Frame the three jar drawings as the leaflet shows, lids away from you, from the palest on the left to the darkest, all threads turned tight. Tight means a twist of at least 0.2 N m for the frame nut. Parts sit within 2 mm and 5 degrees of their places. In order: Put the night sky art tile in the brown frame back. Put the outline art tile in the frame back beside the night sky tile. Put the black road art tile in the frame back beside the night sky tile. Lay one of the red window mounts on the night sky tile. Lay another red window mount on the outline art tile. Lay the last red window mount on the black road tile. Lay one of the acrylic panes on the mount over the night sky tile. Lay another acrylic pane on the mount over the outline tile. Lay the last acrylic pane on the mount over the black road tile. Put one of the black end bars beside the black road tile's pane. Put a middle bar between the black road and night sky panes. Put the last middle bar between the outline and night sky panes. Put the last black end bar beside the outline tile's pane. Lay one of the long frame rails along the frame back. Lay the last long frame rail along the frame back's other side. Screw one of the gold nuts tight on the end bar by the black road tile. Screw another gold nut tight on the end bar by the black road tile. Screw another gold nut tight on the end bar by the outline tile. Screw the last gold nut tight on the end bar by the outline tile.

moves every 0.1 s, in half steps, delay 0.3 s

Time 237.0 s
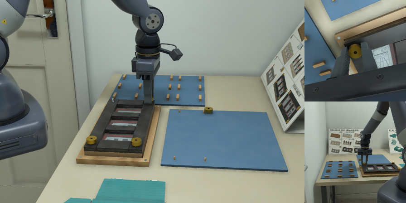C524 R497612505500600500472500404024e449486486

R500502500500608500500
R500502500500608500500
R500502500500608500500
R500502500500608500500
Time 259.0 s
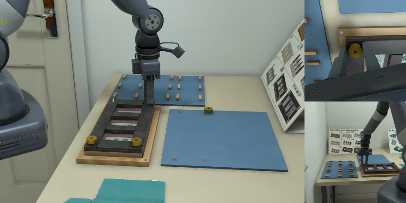C524 R497612505500600500526500404030e450486487

R498498500500438500492
R500498500500488500500
R500498498500536500500
R500500498500576500500
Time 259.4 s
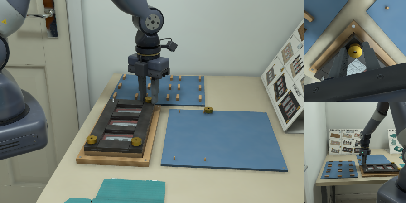C524 R497612505500600500585500447030e450486487

R500500498500600500500
R500500498500608500500
R500500498500608500500
R500500498500610500500
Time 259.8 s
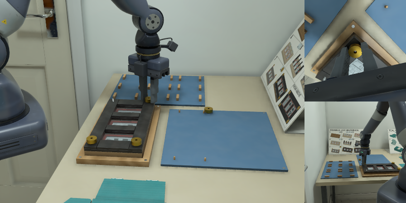C524 R497612505500600500566500425024e450486487

R500500498500612500500
R500500498498610500500
R500500498498610500500
R500498498500612500500
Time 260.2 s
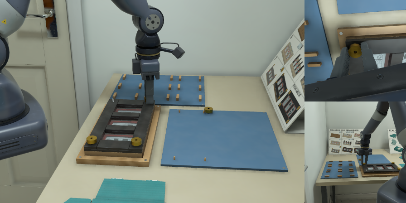C524 R497612505500600500501500400024e450486487

R500498500500612500500
R500498500498610500500
R500498500498610498500
R500498500500610498500
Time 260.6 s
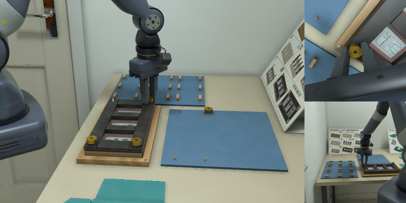C524 R497612505500600500420500439024e450486486

R500498500500612498500
R500498500500610500500
R500498500500606500500
R500498500500590500500
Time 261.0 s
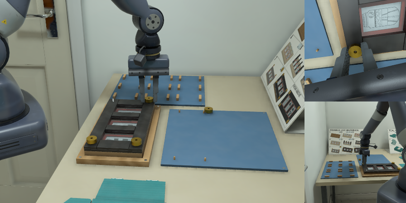C524 R497612505500600500400500507024e450486487

R500498500500564500500
R500498500500534498500
R500498498500512498500
R500498498500502500500
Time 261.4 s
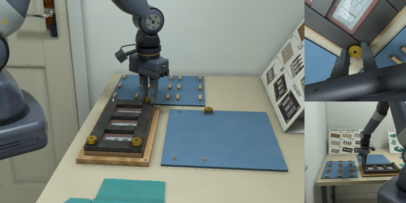C524 R497612505500600500432500573024e450486487

hold
hold
R500498500500476500506
R500498500500450500500
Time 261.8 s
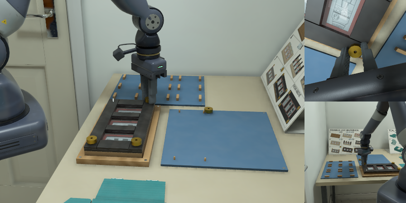C524 R497612505500600500444500583024e450486487

R498500498502422500500
R498500498502402500500
R500498498500392500500
R500498500500390500500
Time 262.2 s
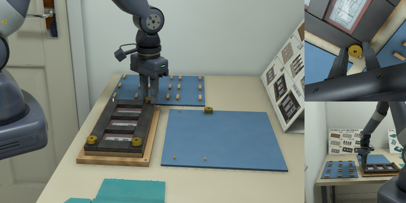C524 R497612505500600500430500572030e450486487

R498500500502388500500
R498500498502390500500
R500500498500388500500
R500498498500386500500
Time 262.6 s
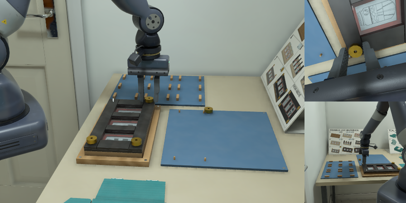C524 R497612505500600500400500502030e450486487

R500498500500388500500
R498498498500388500500
R498500498500390500500
R500500498500390502500
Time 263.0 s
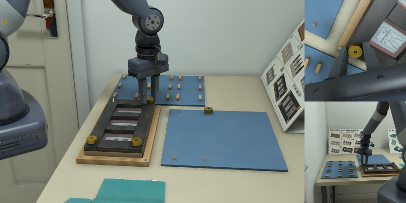C524 R497612505500600500431500428030e450486487

R500500500500390502500
R500500500502388500500
R498498500502390500500
R500498498500390500500
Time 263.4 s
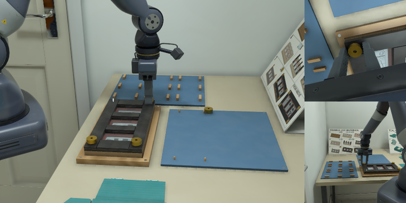C524 R497612505500600500506500400030e450486487

R500498498500390500500
R500500498500388500500
R498500498500388500500
R498500500502388500500
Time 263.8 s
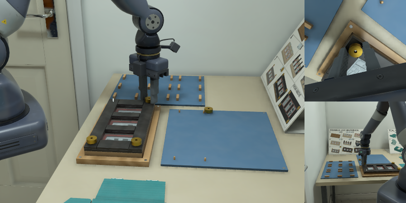C524 R497612505500600500584500445030e450486487

R500498500502388500500
R500498498500388500500
R500498498500388500500
R500500500500390500500
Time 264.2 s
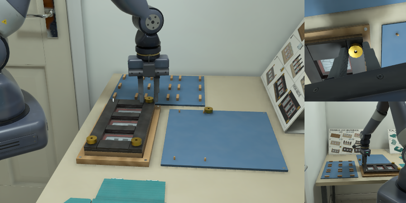C524 R497612505500600500597500525030e450486487

R500500500500390500500
R498498498502394500500
R498498498502410500500
R500500498500440500492
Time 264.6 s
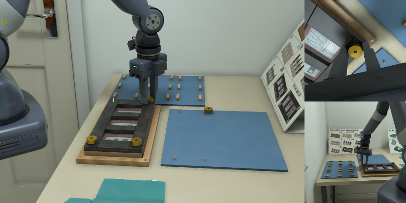C524 R497612505500600500555500583030e450486487

R500500500500482500500
R500498500500524500500
R500498498500556500500
R500498498500572500492
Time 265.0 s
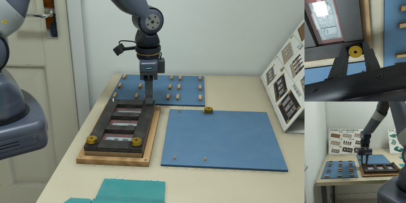C524 R497612505500600500494500600025e450486487

R500498498500578500500
R500498498500580500500
R500498498500580500500
R500498498498574500500
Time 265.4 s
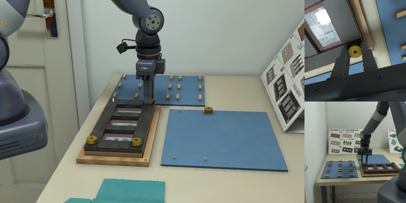C524 R497612505500600500534500594024e450486487

R498498498498562500500
R498498498500552500500
R498498498500542500500
R498498498500536500500
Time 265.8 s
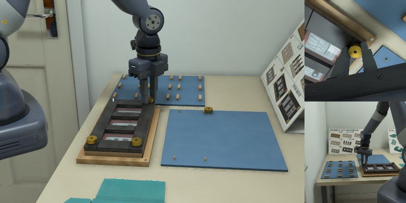C524 R497612505500600500575500566024e450486487

R498498498500532500500
R498498498500532500500
R498498498498532500500
R498498498498532500500
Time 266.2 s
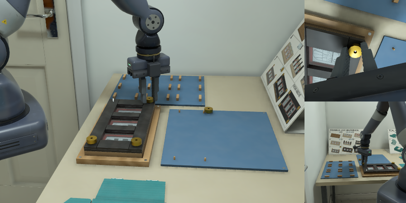C524 R497612505500600500593500536024e450486487

R498498498500534500500
R498498498500536500500
R498498498500538500500
R498500498500540500500
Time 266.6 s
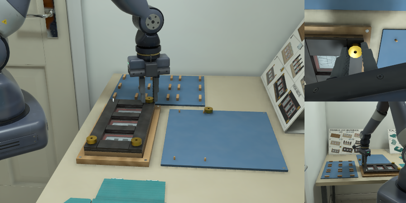C524 R497612505500600500599500517024e450486487

R498500498500538500500
R498500498500538502500
R498500500500536502500
R498500500500532500500
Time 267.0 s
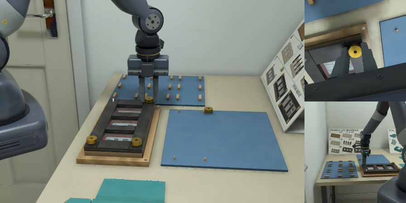C524 R497612505501600500599499486024e450486487

R498498498500528500500
R498498498500524500500
R498498498500514500500
hold
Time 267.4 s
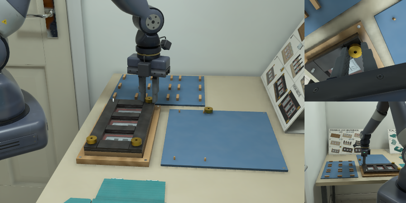C524 R497612505500600500593500464024e450486487

hold
R500498500500500500510
R500498500500500500509
hold
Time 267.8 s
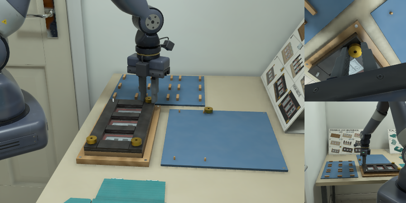C524 R497612505500600500589500454024e450486487

hold
R500494498
R498484498
R506476499
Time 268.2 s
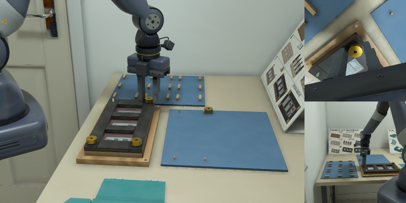C524 R497612505500600500589500454033e450486487

R520474498
R544478497500504500500
R570488494500508500500
R593496494500512500500
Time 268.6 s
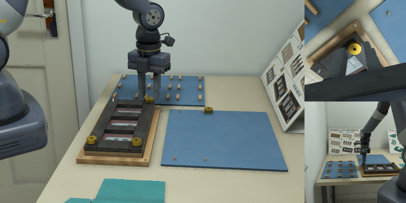C524 R499608505500600500589500454033e448485486

R601498494500518500500
R605500494500524500500
R598504493500528500500
R588510493500528500500
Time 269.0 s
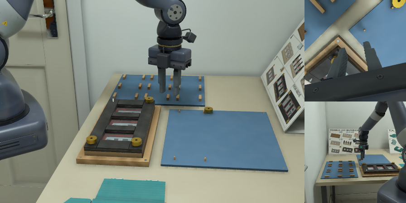C524 R514606504500600500586500448033e454489485

R571516496500526498500
R546520497500522498500
R522518498500516498500
R508512498502510498500
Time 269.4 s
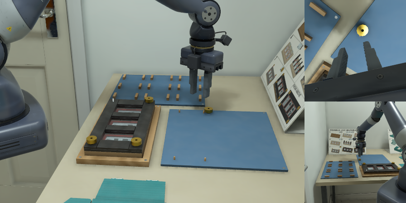C524 R535608503499600500573501432033e467500485

hold
R498500500500500500500
hold
hold
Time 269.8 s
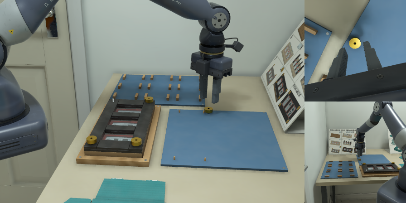C524 R540611503500600500566500425033e472506485

R498506498500498500500
R498516498500496500500
R498526500500494500500
R498528500500492500500
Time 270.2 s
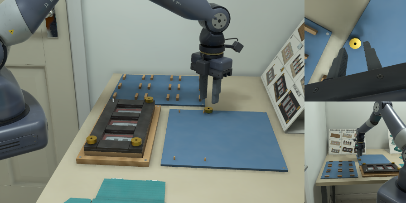C524 R540612503500600500566500425033e472507486

R498526498500490500500
R498520498502490498500
R498514498502492498500
R498506498500496500500
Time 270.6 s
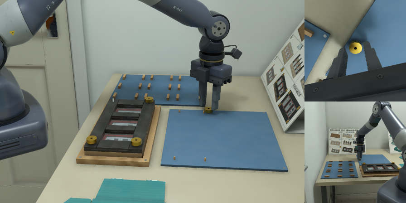C524 R540618503499600500571500429033e474510486

R498502500
R500500500500498500500
hold
hold
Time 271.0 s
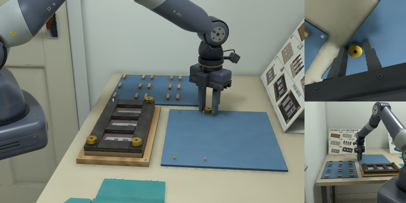C524 R540620503500600500573500432033e475511486

R498498498500500500489
hold
hold
hold
hold
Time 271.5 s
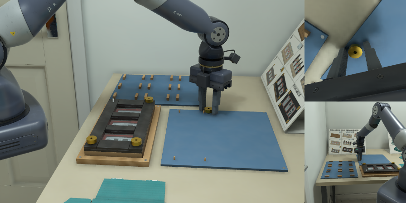C524 R540620503500600500574500432028e475511486

hold
R498496500
R498484500
R498468498
R492444500
R482426500500498500500
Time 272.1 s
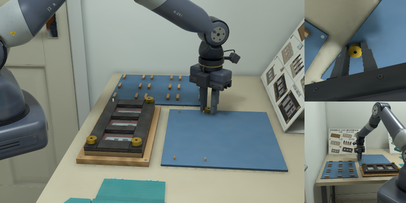C524 R540620503500600500574500432024e475511486

R458428502500488500500
R432446505500476500500
R408468508500468500500
R391486507500464500500
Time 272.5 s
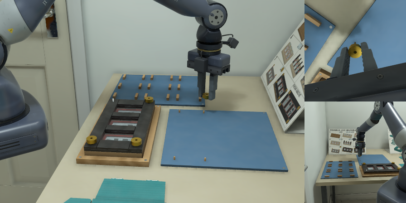C524 R535606503500600500576500435024e467501485

R387498506500464500500
R383498507500462502500
R383498509500462502500
R383498509500462502500
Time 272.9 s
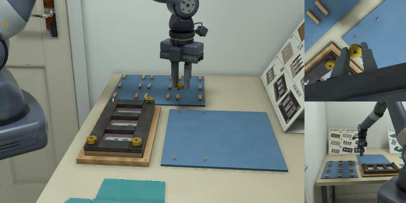C524 R516602505501600500589499453024e457491485

R387498508500462500500
R391498507500462500500
R407498504500462502500
R427498504500462502500
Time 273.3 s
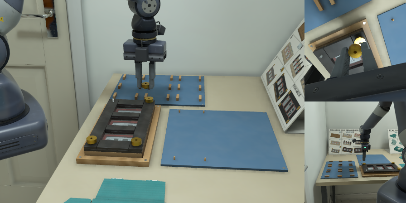C524 R492602506500600500598500480024e442481485

R450500504500466502500
R472500501500472502500
R488500500500482500500
R496498499
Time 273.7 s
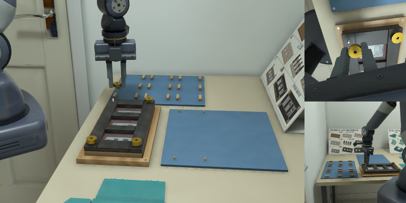C524 R472602508500600500599500512024e429476484

hold
hold
R500508498
R500520498
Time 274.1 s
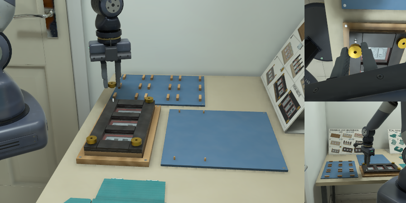C524 R470602508500600500598500520024e427475483

R500530498
R500536498
R500532498
R500524498
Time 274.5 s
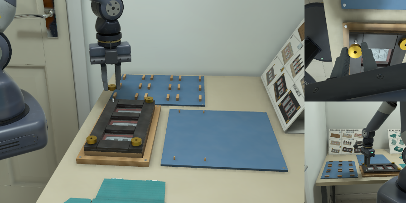C524 R470606508500600500598500519024e431477485

R500514500
R500512498
hold
R500502498
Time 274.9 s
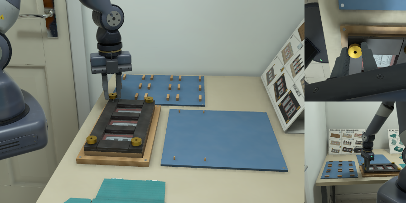C524 R471611508500600500598500519024e435479487

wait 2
R500502500500524500500
R500502500500550500500
R500502500500578500500
R500502500500600500500
